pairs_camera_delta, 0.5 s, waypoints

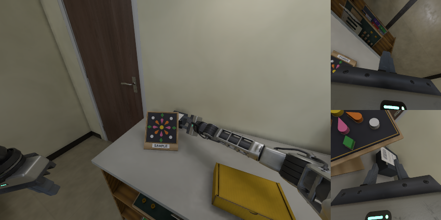R 115 74 710, -51 -14 85, 28 -96 0, 45. L -316 224 308, 19 78 59, -97 23 0, 0. Base. Camera 1283, 0 -88 -47

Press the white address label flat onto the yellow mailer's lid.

R: position x=-31 y=-6 z=+51 | L: rotation rx=-0.1 ry=+0.0 rz=+0.1 | base forward=+0 left=+0 turn_left=+0.0
